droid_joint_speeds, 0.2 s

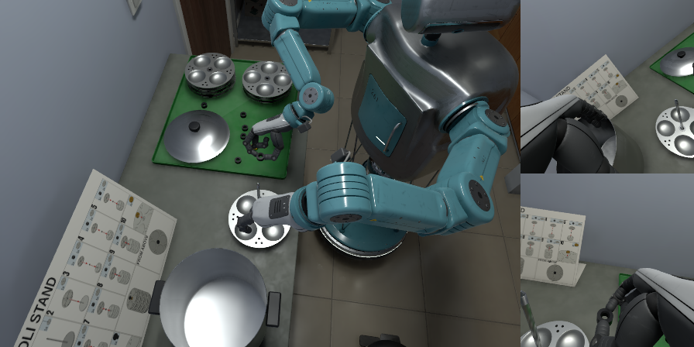R joints 115 8 -102 102 -123 88 -28, 544 35 187, 37 40 -84, 73 -68 0, 7, tips 18 31 107, 18 62 108, 6 44 63. L joints 120 37 -74 50 95 -94 -7, 604 301 368, -14 -3 -99, -88 45 11, 96, tips 15 12 123, 21 -106 124, 4 -106 125. Torso joints 281. Base. Camera 717 536 989, -17 -49 -86, -93 36 -2

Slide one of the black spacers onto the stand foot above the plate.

[0.22, -0.21, 0.29, -0.60, 0.30, -0.28, -0.79, 1.00, 0.000, 0.000, 0.000, 0.000, 0.000, 0.000, 0.000, 0.000, 0.000, 0.00, 0.00, 0.00, 0.00, 0.00, 0.00, 0.00, 0.00, 0.000, 0.000, 0.000, 0.000, 0.000, 0.000, 0.000, 0.000, 0.000, 0.000, 0.000, 0.000, 0.00]
